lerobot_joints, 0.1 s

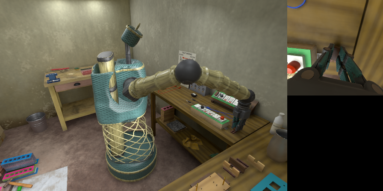R joints 139 47 19 95 -57 -62 5, 753 -485 778, 0 0 -100, 24 -97 0, 18. Torso joints 424. Base. Camera 87 -1261 1444, 5 89 -44, 100 -8 -4
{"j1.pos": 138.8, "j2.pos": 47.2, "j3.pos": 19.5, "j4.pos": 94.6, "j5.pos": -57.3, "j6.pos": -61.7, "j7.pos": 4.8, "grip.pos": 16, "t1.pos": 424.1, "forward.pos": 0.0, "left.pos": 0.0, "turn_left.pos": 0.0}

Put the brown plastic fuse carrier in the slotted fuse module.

{"j1.pos": 142.2, "j2.pos": 46.7, "j3.pos": 19.2, "j4.pos": 97.0, "j5.pos": -59.7, "j6.pos": -62.2, "j7.pos": 7.3, "grip.pos": 7, "t1.pos": 424.8, "forward.pos": 0.0, "left.pos": 0.0, "turn_left.pos": 0.0}
